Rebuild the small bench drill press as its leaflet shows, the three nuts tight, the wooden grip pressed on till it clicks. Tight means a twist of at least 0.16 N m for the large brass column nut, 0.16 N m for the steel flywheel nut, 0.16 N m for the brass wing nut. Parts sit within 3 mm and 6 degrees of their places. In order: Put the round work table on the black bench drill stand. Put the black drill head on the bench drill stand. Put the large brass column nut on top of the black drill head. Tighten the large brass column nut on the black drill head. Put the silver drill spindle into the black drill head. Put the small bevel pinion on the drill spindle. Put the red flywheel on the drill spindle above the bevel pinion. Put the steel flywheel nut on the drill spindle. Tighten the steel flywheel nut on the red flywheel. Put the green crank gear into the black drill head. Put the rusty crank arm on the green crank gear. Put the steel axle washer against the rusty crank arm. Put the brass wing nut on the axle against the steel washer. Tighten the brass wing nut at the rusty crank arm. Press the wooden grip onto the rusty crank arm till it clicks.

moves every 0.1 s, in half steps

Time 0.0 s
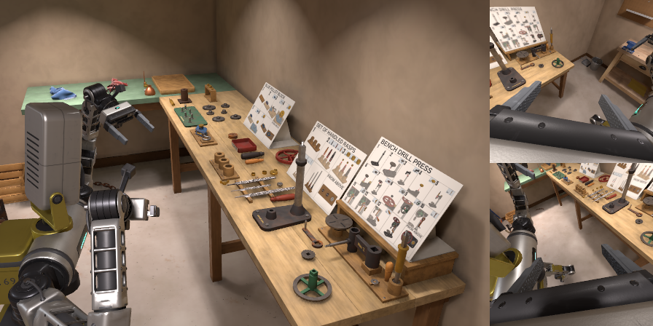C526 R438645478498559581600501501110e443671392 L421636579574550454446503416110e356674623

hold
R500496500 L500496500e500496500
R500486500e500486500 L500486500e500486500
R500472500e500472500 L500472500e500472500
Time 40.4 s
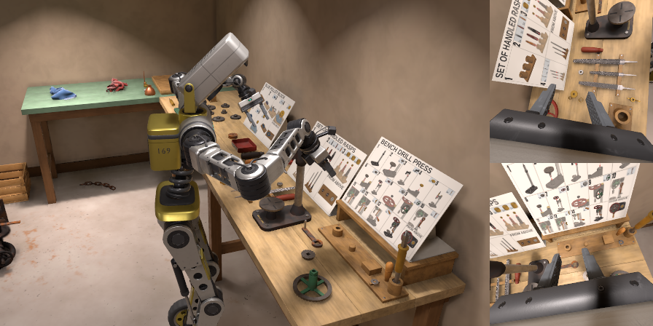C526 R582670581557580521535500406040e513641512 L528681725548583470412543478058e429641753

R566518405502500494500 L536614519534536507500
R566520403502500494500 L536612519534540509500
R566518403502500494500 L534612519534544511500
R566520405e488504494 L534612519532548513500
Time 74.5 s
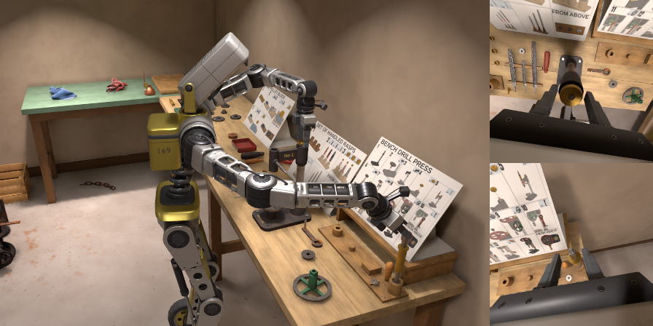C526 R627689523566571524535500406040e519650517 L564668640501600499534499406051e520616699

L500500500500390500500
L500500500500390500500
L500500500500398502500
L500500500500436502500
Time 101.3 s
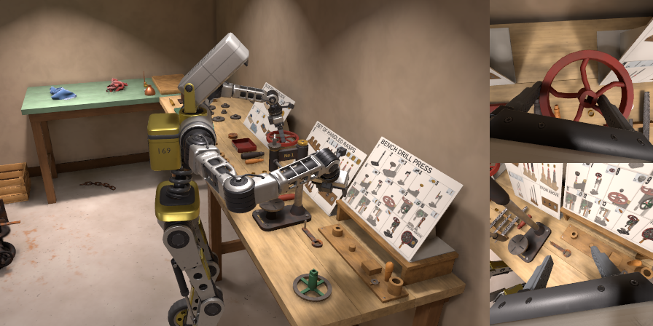C526 R581681571526579556591499458072e504648507 L554709761527596504503503400104e469647756

L472410404496532502500
L472414402496532502500
L476416398496530500500
L478418396496528500500
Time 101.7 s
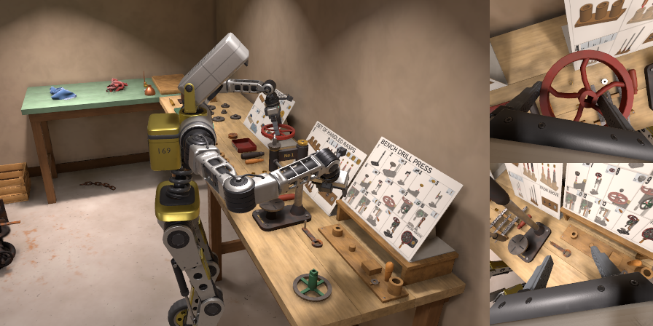C526 R581681571526579556591500458072e504648507 L549693740526596497480502402104e463645757

L480420394496528500500e508482498
L482422392496528500500e520476496
L484426390496526500500e530474493
L486428388496524500500e538474491
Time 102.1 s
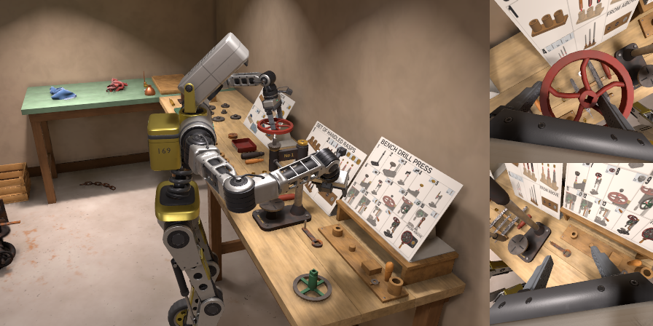C526 R581681571526579556591499458072e504648507 L545678717524597491461501408104e467640756

L488430388496524500500e546468487
L488432386496524498500
L490434384494524498500
L492438384494524498500
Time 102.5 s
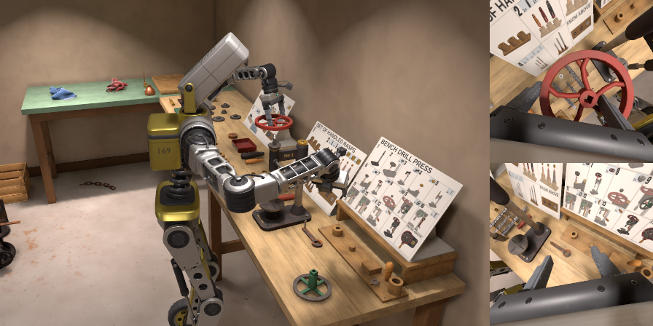C526 R581681571526579556591499458072e504648507 L542664693523596485445500416104e479633752

L494440384496522498500
L494444382496522498500e569452451
L496448380496522498500e567450443
L498450380496522498500e567454435
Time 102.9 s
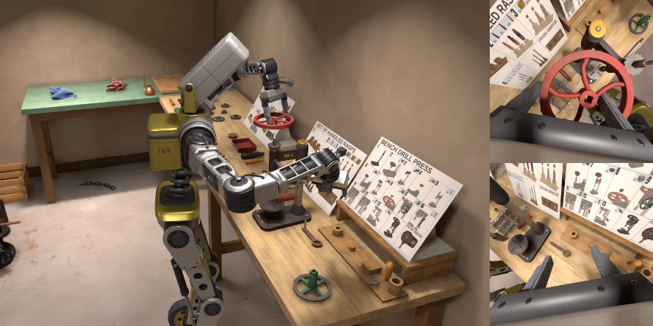C526 R581682571526579556591499458072e504648507 L541654667522596480432500427104e494623741

L498454380496522498500e565460429
L500460382494522498500e559464425
L502470388494524496500e551472427
L502482400494526496500e543484433
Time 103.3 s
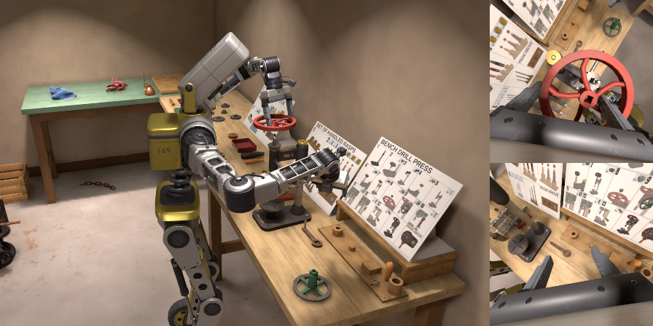C526 R581682571526579556591499458072e504647507 L541647642520595474420500440104e507615725

L501496426496524496500e531498453
L501506452496520496500e520506474
L502504478496512498500e510508492
L500498496496504500500e502506502
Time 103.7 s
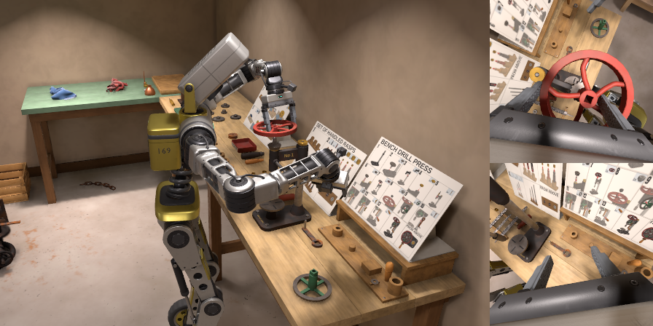C526 R581681571526579556591499458072e504648507 L542649633519594470413502450104e513615717

Le498502504
hold
L498496500500500504500
L500502502506502510500
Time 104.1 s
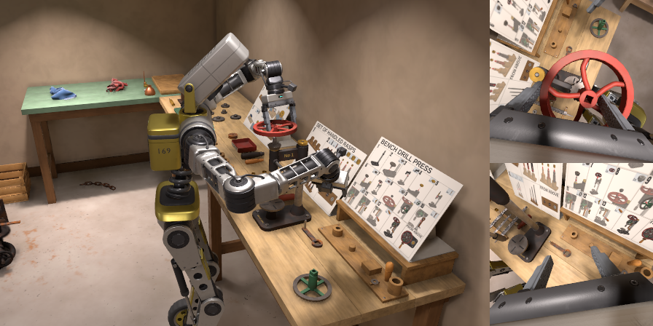C526 R581681571526579556591499458072e504648507 L542649633517594471413501451104e513616717

L500510502512502514500
L500518502
L498524500502500504500
L498520502
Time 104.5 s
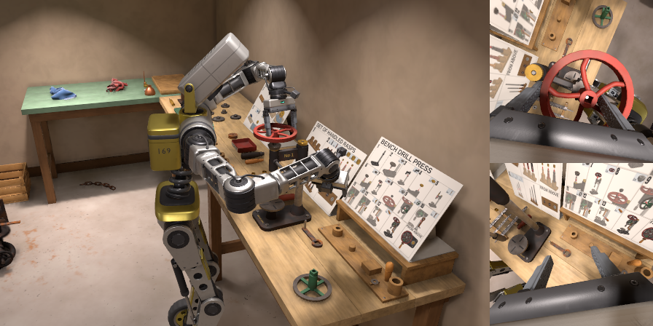C526 R581682571526579556591499458072e504648507 L542655633512596476413499451104e515617714

L498512500
hold
hold
hold
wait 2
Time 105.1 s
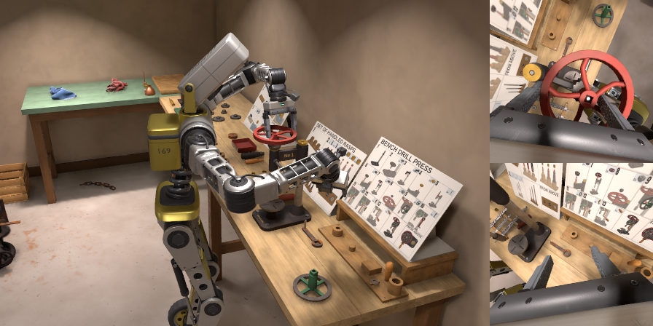C526 R581682571526579556591499458072e504648507 L542656633512596476413499451104e515618714

L498508500
L498520500
L500522502
L500514502
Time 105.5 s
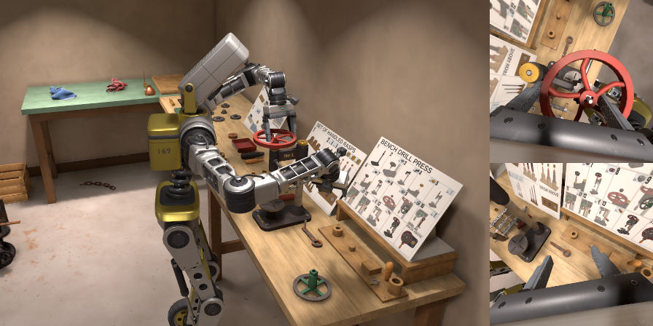C526 R581682571526579556591499458072e504648507 L542660633512596476413499452104e516620715

L498506502
hold
hold
L500502500500500500514
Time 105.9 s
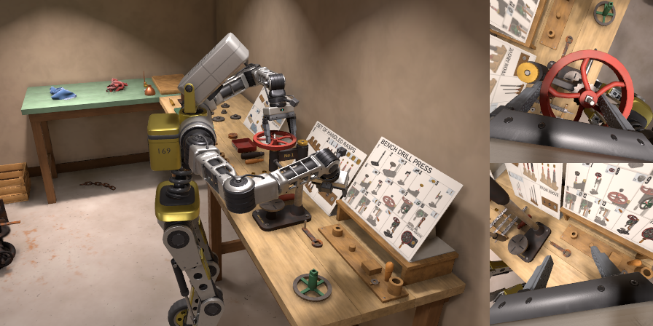C526 R581682571526579556591499458072e504648507 L542662633512596476413499451104e516620715

hold
hold
R500500500
L500492500
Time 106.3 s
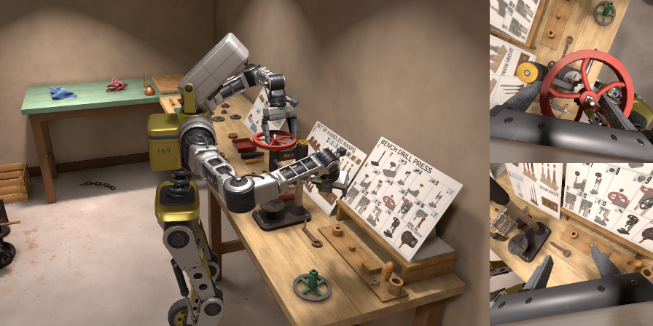C526 R581682571526579556591499458072e504648507 L542662633512596476413499451110e516620715

L498472500
L500454508502504500500
L502442524506512500500
L505452556510518500460e478482522
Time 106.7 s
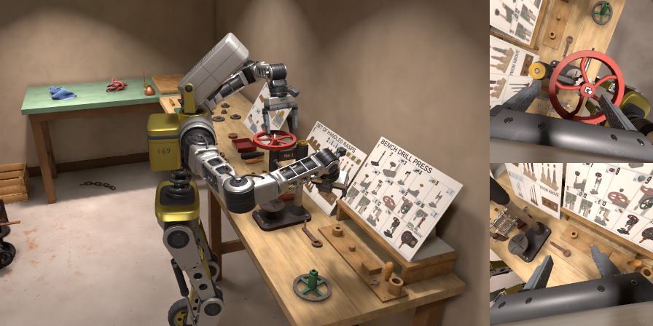C526 R581682571526579556591499458072e504648507 L542651637511597478410501457110e514617715

L510478592510524500460e471502551
L512512612510524500460
L512542612512522500469
L512564602512522500500
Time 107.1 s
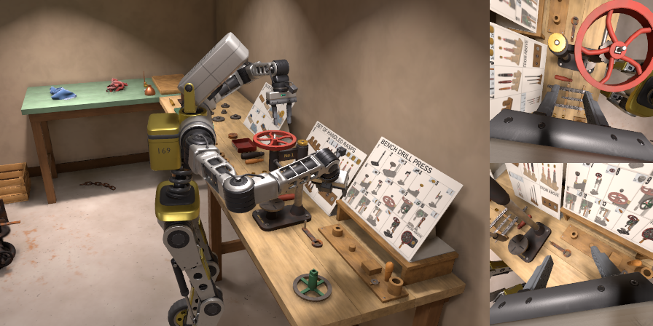C526 R581681571526579556591499458072e504648507 L545656661508598484404504473046e508621728

L510578592510520502500
L507588586508518502500
L507596578506516502500
L507602568506514500500e469542535
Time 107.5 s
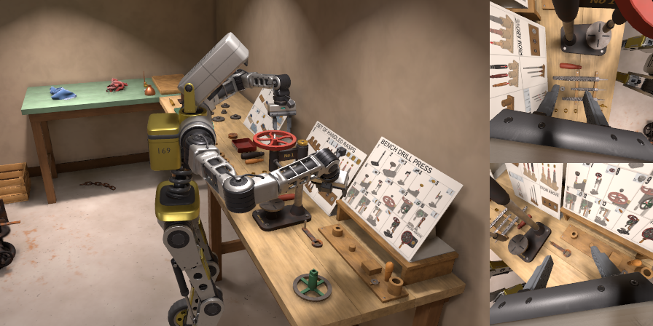C526 R581681571526579556591499458072e504648507 L547676679505599489401504487046e500633740

L507604562508514500500
L507606558508514502500
L507610552506514502500
L505612548504514500500
